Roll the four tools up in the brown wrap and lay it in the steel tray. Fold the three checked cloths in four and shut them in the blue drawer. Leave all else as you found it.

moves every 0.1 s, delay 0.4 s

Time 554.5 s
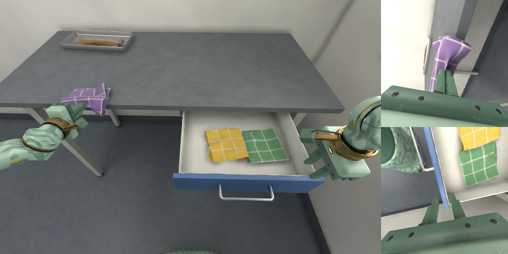C552 R582611299500600506502494600029e636538251 L400613367502528596499596472002e371562259 E500552

L517500499 B506509508
L518499499501502500500 B507509508
L519499498 B507510508
L521500498500502500500 B507511509
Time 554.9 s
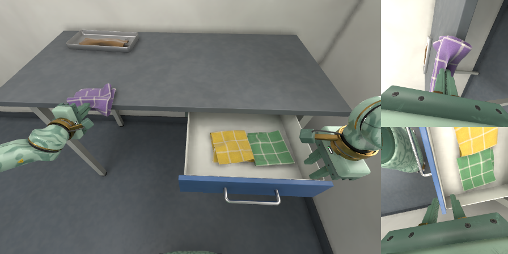C552 R582611299500600506502494600029e637538251 L405613367503528596499596472002e372562260 E500552

L522500497e504501507 B508511510
L522499496500502500500 B508512510
L523499497500503500500 B508512510
L524500496 B509513511
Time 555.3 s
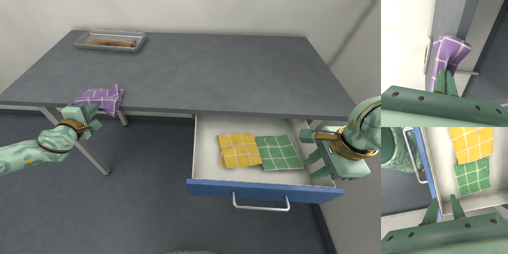C552 R582611299500600505502495600029e637537250 L413613366505527596498596473002e373564261 E500552

L524500496500502500500 B509513511
L526500497500503500500 B509514511
L526499496 B510514512
L527499495500502500500 B510514512
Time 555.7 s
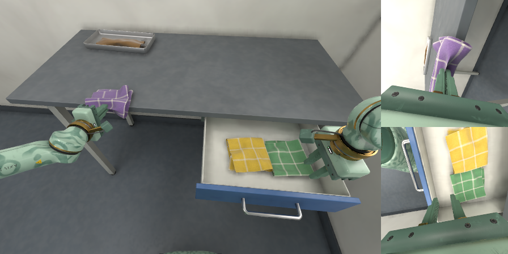C552 R582611300500600505502495600029e637538250 L423613365509528596497596472002e376566264 E500552

L527500495500503500500 B510514512
L528499495501503500500e508506509 B510515513
L528499494501503500500 B510515513
L528499494 B510515513
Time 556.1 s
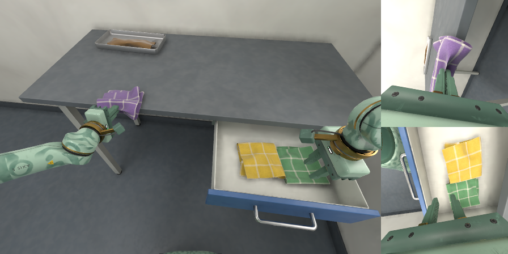C552 R582611300500600506502494600029e637538250 L433613363511528595496596472002e379569266 E500552

L528499493500502500500 B510515513
L528499494500503500500 B510515513
L527499493500503499500 B510515512
L527499493500503499500 B510515512
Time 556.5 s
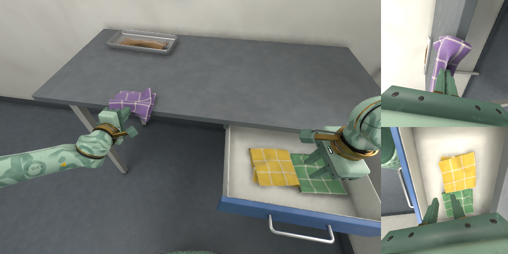C552 R582611299500600505502495600029e637538250 L445613361515527595495596473002e382571270 E500552

L527499493500502500500e513507509 B510515513
L528499493500502500500e514507510 B510515513
L527499493500502500500e513507508 B510514512
L526500492500503500500e513508507 B510514512
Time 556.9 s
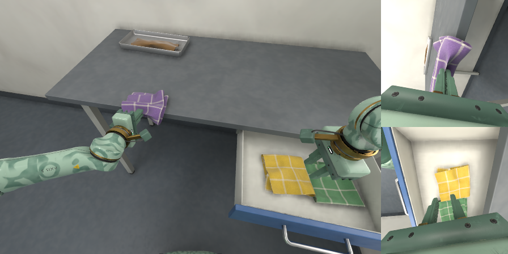C552 R582611299500600505502495600029e637538250 L456613358519527594495596473002e387575272 E500552

L525499492500503500500 B510514512
L524499492500502500500 B509514511
L524499493500502500500 B509513511
L523499492500502500500 B509512511
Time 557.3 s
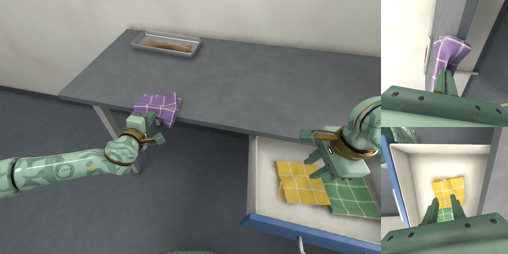C552 R582611299500600505502495600029e637538250 L468613356522528594494596473002e392579276 E500552

L522499493500502500500 B508512511
L521499493500502500500 B508512510
L520499492501502500500 B508511509
L519500493501502500500e512504505 B507511509
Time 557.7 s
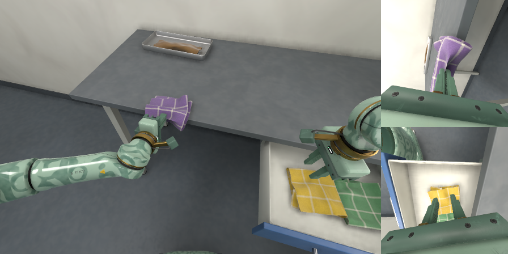C552 R582611299500600505502495600029e637538250 L478613353525528593493596473002e398582278 E500552

L519500493500502500500 B507510509
L516499493500502500500 B507509508
L516499494 B506509507
L514500495500501500500 B505509507
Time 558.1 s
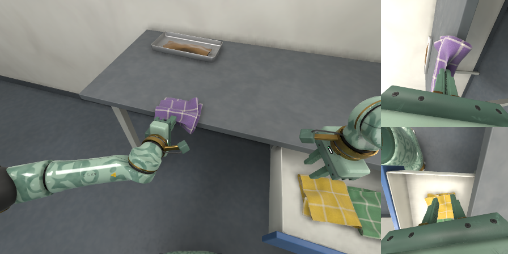C552 R582611299500600505502495600029e637538251 L487613350527527592492596474002e403586279 E500552

L513499494500501500500 B505508506
L511500495500501500500 B505506506
L511500496500501500500 B504505505
L509500496500501500500 B503505504
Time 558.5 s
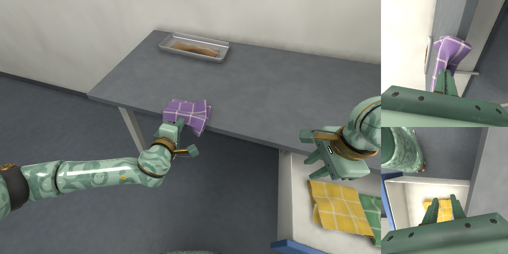C552 R582611299500600505502495600029e637537251 L494613347529527592492596474002e408587281 E500552

L508499496 B503505503
L506499497500501500500 B503504503
L504499498 B502503503
L503499498
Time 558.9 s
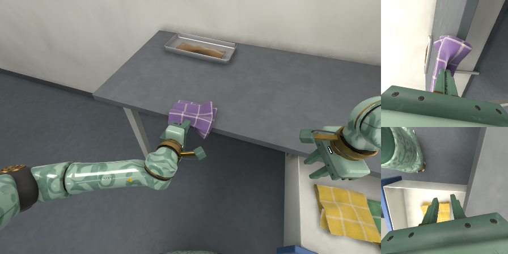C552 R582611299500600505502495600029e636537251 L498613346531528591491596474002e411589281 E500552

L502499498
hold
hold
hold
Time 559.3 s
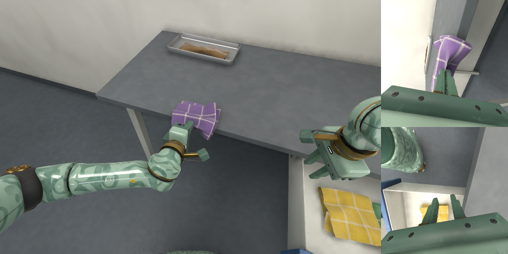C552 R582611299500600505502495600029e636537251 L500613344532528591491596474002e413590281 E500552

hold
R490494511500493499500
R480488523501486498500
R475485530501482497500
R475485529501482497503
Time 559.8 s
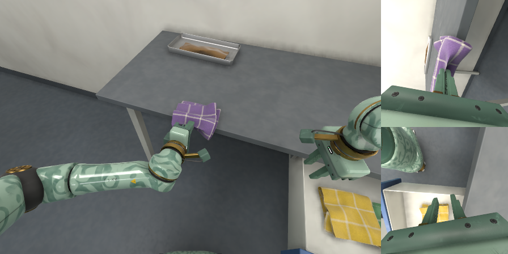C552 R582611299500600505502495600029e636538251 L501613344531528591491596474002e413590282 E500552

R475485529501482497500
R474486529501482498500
R473487529501482498500
R473488528501482498500
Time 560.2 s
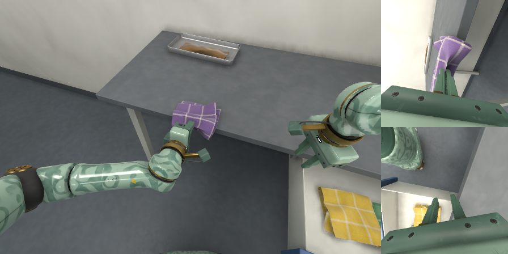C552 R576607307502600506485494599029e632535262 L501613344531528591491596474002e413590281 E500552

R471490527502482498500
R469493526502482497500
R468496525502482497500
R467498524501482498500
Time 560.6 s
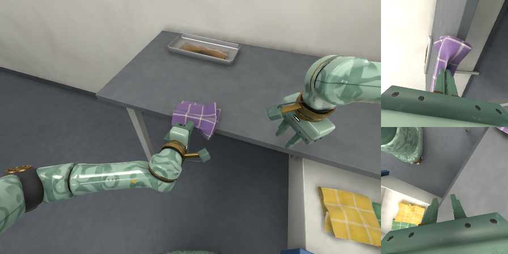C552 R565602320504600508460495591032e623532277 L501613344531528591491596474002e413590282 E500552

R466499523501482498500
R465500523502482497500e467500522
R466500523502483497500
R466500522502483498503
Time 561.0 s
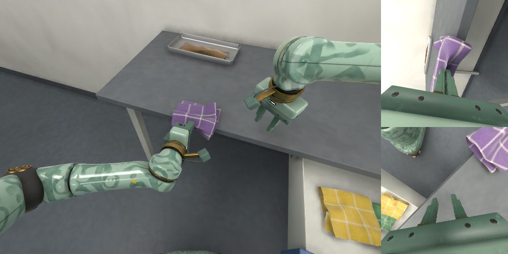C552 R553599331505599510437495578032e612531289 L501613344531528591491596474002e413590282 E500552

R466501522502482498500
R466502523502482498500
R465503523501485498500
R463504523501489499500
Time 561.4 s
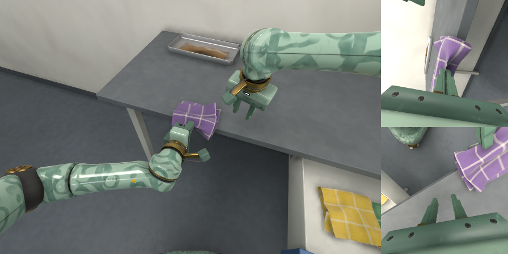C552 R538599341506599513419498559032e598531299 L501613345531528591491596474002e413590282 E500552

R464508522
R466514520
R471518517501500500500
R478519512
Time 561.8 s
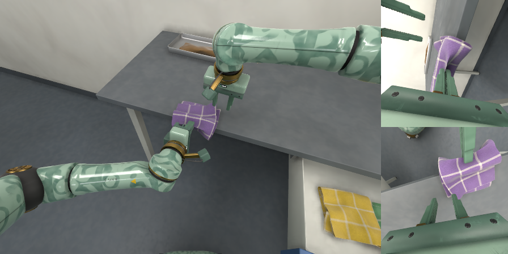C552 R524600350506599515407500538035e583535306 L501613344531528591491596474002e413590282 E500552

R488520506
R497520502
R501518500
R501513500
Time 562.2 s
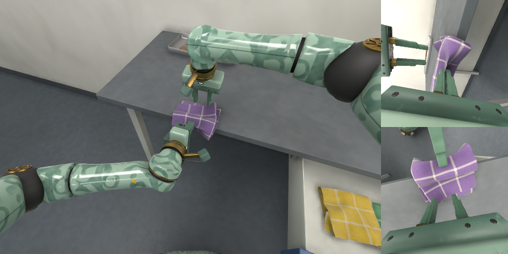C552 R510605359506599515406500533035e565540308 L501613344531528591491596474002e413590282 E500552

R501508500
R501503500
R501501500
hold
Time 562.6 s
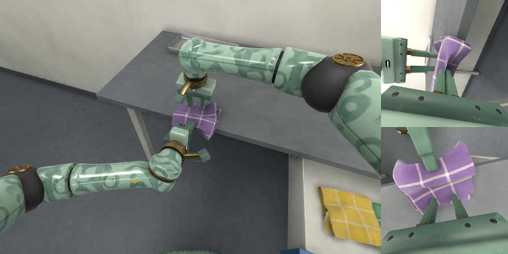C552 R506613360506599516406500533035e560546308 L501613344531528591491596474002e413590282 E500552

hold
hold
R500499500
R501498502
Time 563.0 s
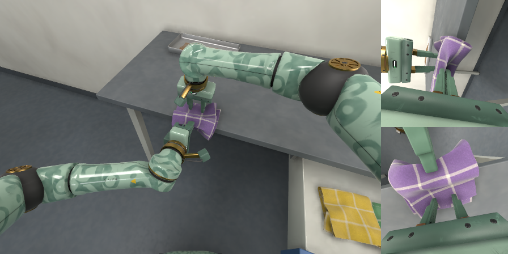C552 R506615361506599516406500533035e560547308 L501613344531528591491596474002e413590282 E500552

R502498504
R502499505
R502499506
R502499506
R502499505
R501500503
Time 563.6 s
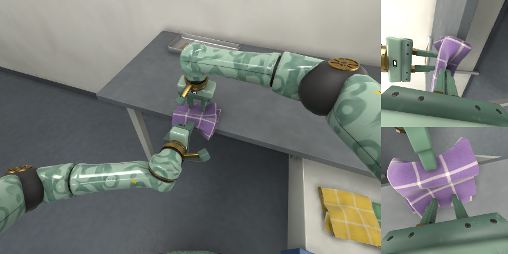C552 R507614362506599516406500533035e560547308 L501613344531528591491596474002e413590282 E500552

hold
hold
R500499500
hold
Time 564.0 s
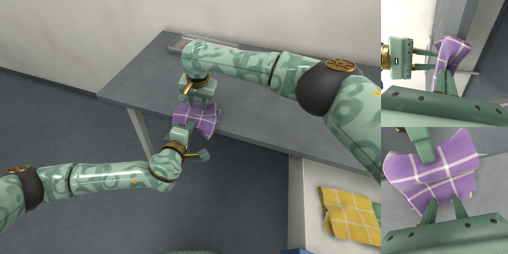C552 R508614364506599516406500533035e559547308 L501613344531528591491596474002e413590282 E500552

hold
R499500498
R499501496
R499502496
R500503497
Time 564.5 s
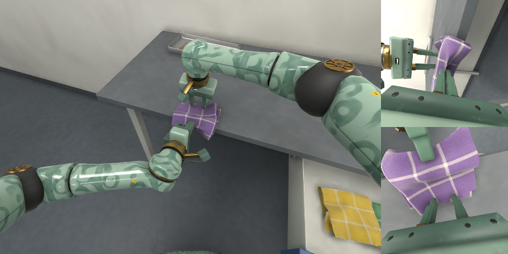C552 R508614365506599516406500533035e558547308 L501613344532528591491596474002e413590282 E500552

hold
hold
R501501502
R502501505
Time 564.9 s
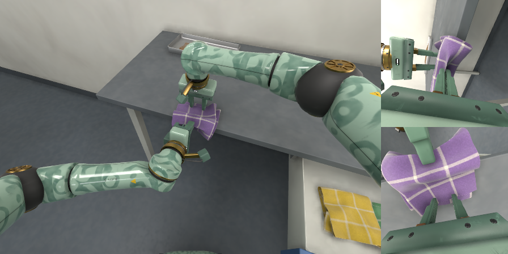C552 R507615364506598516406500533035e559548308 L501613345532528591491596474002e413590282 E500552

R503502507
R503502508
R503501508
R504501508
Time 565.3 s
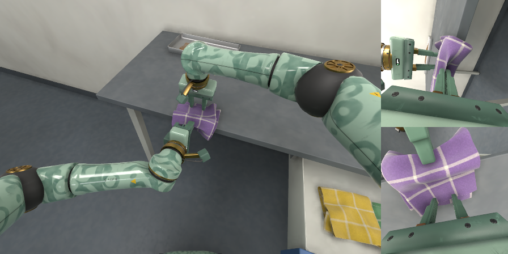C552 R508615364505599516406500533035e559548308 L501613345531528591491596474002e413590282 E500552

R504502508
R503502507
R502501505
hold
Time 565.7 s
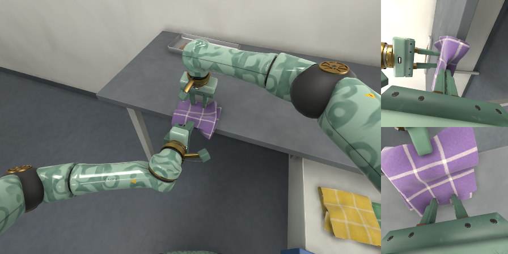C552 R509615367505599516406500533035e557548308 L501613345531528591491596474002e413590282 E500552

R501502501
hold
L500500500500500500512
L500500499
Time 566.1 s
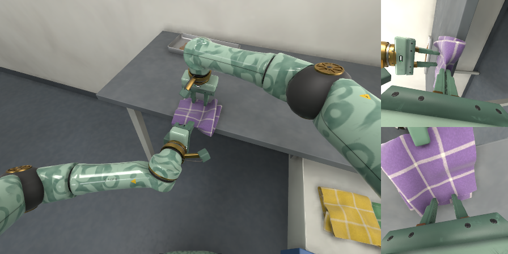C552 R509615369505599516406500533035e555549308 L501613345531528591491596474002e413590282 E500552

L499500497500500500522
L498499494502500499500
L497500491504500498516
L496502488508500497500
L495503486512500496512
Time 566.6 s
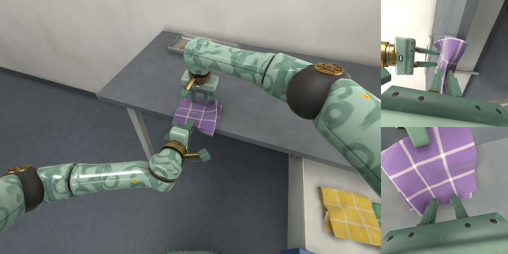C552 R509615369505599516406500533035e555549308 L501613344531528591491596474014e413590282 E500552

L495505487513500495500
L496507489513500495500
L498507494510500497500
L500505497507501498500
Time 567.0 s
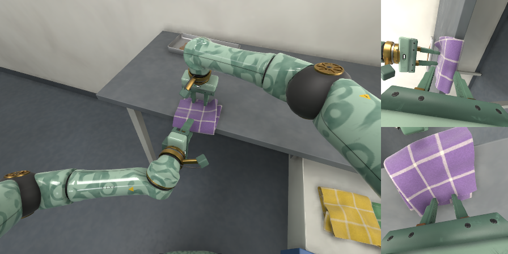C552 R509615369505599516406500533035e555549308 L500613341532521592493598480046e412592279 E500552

L501502499
L501501500501500500503
hold
L500500500
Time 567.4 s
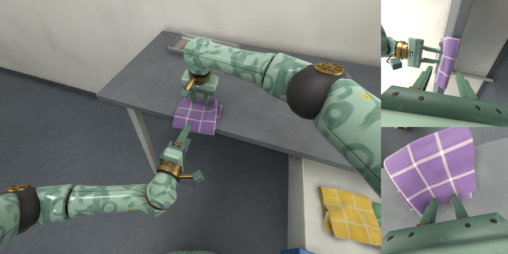C552 R509615369505599516406500533035e555549308 L498616337533503594499600497058e411596273 E500552

hold
hold
hold
hold
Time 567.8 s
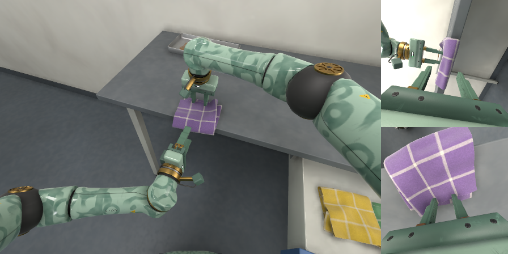C552 R509615369505599516406500533035e555549308 L498616337533500594500600500061e412597273 E500552

hold
L499500501
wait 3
R501502502 L503499509
R502502504 L505499517e507497511
R503502506 L506499520e509496513
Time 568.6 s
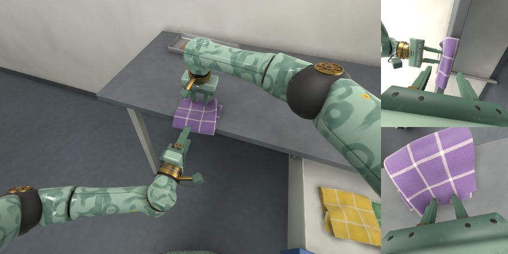C552 R509615369505599516406500533035e555549308 L498617337533500594500600500061e411597273 E500552

R503501507 L506499518e508496511
R503502507 L505498514
R503502507 L503497509500500500497
R504502507 L501495504
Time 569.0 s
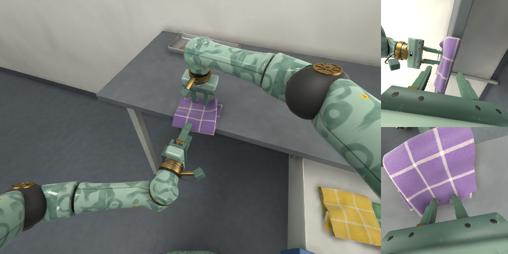C552 R510615370505599516406500533035e554549308 L499616341533500594500600500061e413596275 E500552

R504502507 L501494502
L500494500500500500496
L500494500500500500491
L500494500
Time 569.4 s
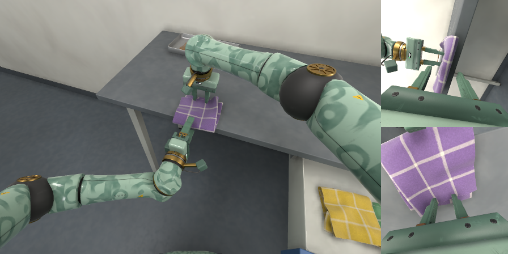C552 R511615373505599516406500533035e552549307 L501615346533500594500600500058e416595278 E500552

L500494500500500500496
L500495500
L500496500
hold
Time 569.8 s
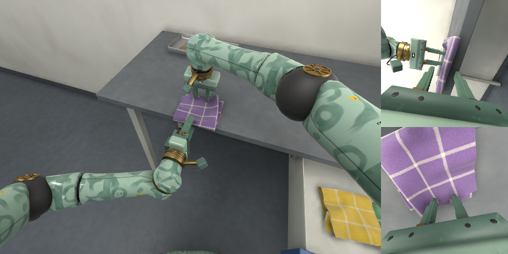C552 R511615374505599516406500533035e550549307 L501613346533500594500600500049e415594279 E500552

hold
hold
R500502499 L500500500500500500495
R500502497
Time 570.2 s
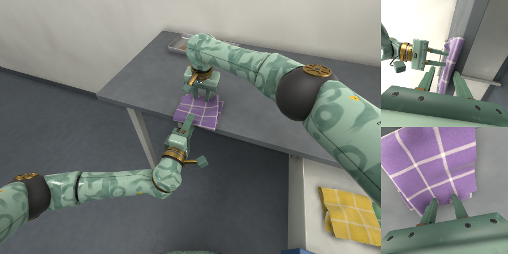C552 R511615374505599516406500533035e550549307 L501611346533500594500600500045e415594279 E500552

R499502495
R498502493 L500500500
R497502492
R498502492e507496501
R498502492e506496501 L501500500
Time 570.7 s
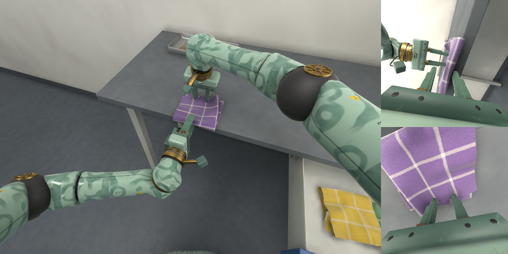C552 R511615374505598516406500533035e551549307 L501611346533500594500600500040e415594279 E500552

R498501492
R498502492
R498502493
hold
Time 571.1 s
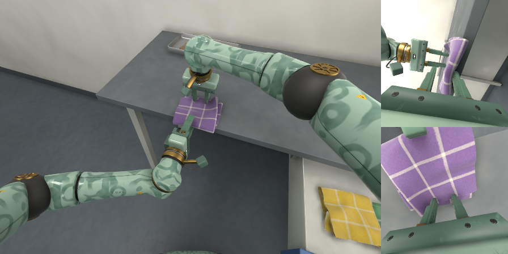C552 R510615371506598517406500533035e554548308 L501611347533500594500600500040e415594279 E500552

hold
hold
hold
hold
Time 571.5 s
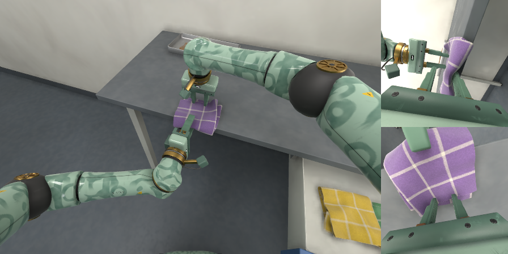C552 R509615369506598517406500533035e556547308 L501611347533500594500600500040e415594279 E500552

hold
L500503500500500500486
L500506500500500500473
L500507499
L500506499500500500493
L500505500500500500493
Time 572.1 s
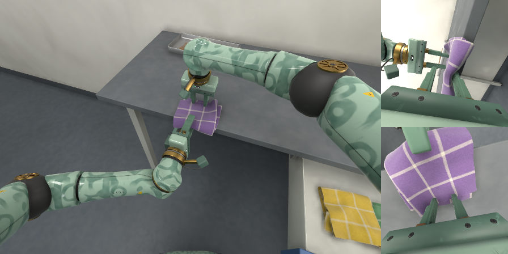C552 R509615368506598517406500533035e556547308 L501611347533500594500600500034e415594279 E500552

L500504500
hold
hold
hold
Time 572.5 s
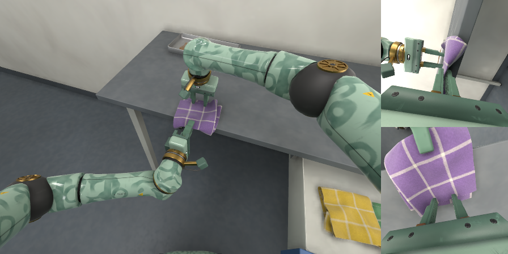C552 R509615368506598516406500533035e556547308 L501614347533500594500600500007e416595278 E500552

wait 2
R500495499
R500486498
R504473496
R509465491500501500500 L500499499499500500500
R519469484500507501500 L500497499496500501500
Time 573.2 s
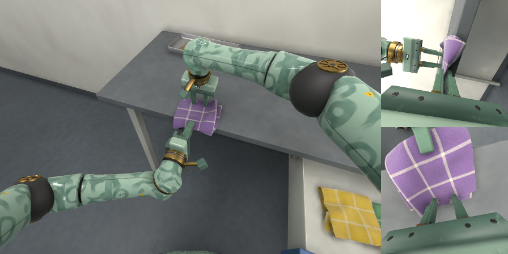C552 R509615368506598516406500533035e556547308 L501615347533500594500600500007e416595278 E500552

R528478477499513502500 L500495500493500503500
R534487473498517502500 L500494500490500504500
R536491472498518503500 L500493499488500504500e495490509
R536494472498518503500e543486489 L499494498487500505500
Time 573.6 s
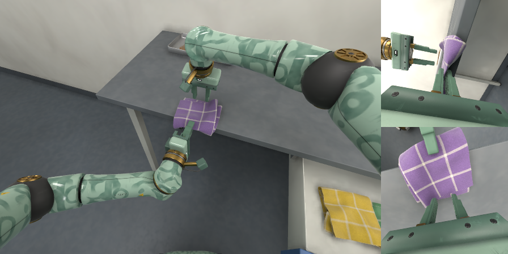C552 R511606367506598517406500533035e561542308 L501615347533500594500600500007e416595278 E500552

R537496471498518503497 L499493499486500505500
R536498470498518502500 L500494499486500505500
R535499470498518502500 L500495499487500505500
R533501469498518502500 L500496498488500504500
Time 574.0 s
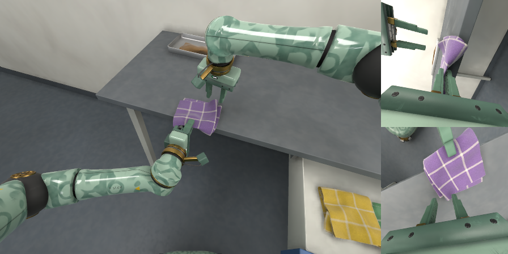C552 R523599357506599515415497553035e579536306 L501613346533515593495599486006e414592280 E500552

R533503468498519503500 L500496498490500503500
R532505467498519503500 L500497499494500502500
R531507467498518503500
R531508466498518502500
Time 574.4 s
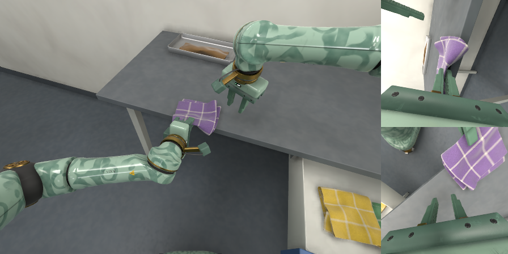C552 R538598345505599512431494572032e596532300 L501611346531535588488594467006e413588284 E500552

R531508466498518502500
R530507466498519503500 L500500499
R530508466498518503497
R530508467498518502500
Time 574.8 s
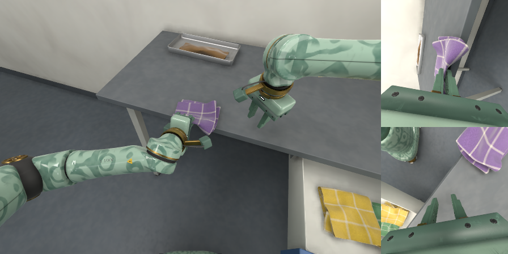C552 R551600332504599510453493588032e611531290 L501610346530544585485590459006e413586286 E500552

R529507468498517502500
R525506472499516502500
R521505477499513502500
R512503486499507501500
